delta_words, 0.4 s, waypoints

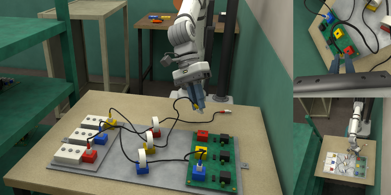R 153 397 730, 21 84 -50, -63 51 58, 13. Base. Camera 519, 0 45 89, 100 0 0

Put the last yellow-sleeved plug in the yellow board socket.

R left 49 down 26 near 52 tipnear 7 cw 1 tipleft 16 close 13 B500500500
